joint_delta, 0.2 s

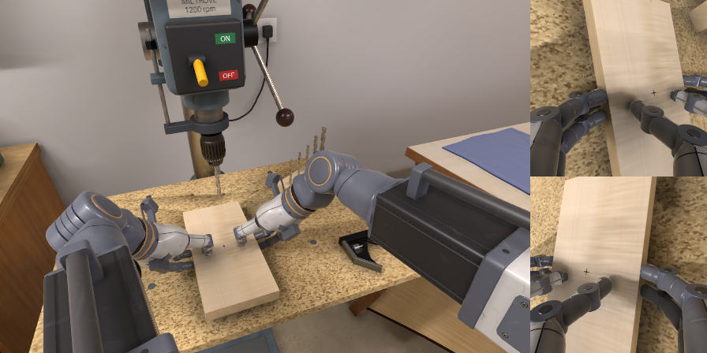R joints -14 86 102 26 -58 89, 648 72 946, 37 48 -79, 21 -88 -43, 27, tips 0 -15 144, 12 30 148, -12 29 148. L joints 14 87 97 34 -73 64, 644 178 948, 37 -47 -80, -19 -88 43, 23, tips 0 21 146, 12 -19 146, -12 -19 146. Torso joints 664. Camera 229 169 1401, 78 -25 -57, -32 -95 -2

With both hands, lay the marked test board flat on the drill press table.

R518490493519500471485t500500500i500488497m500488498 L474489495506518511485t500500500i500513496m500513496
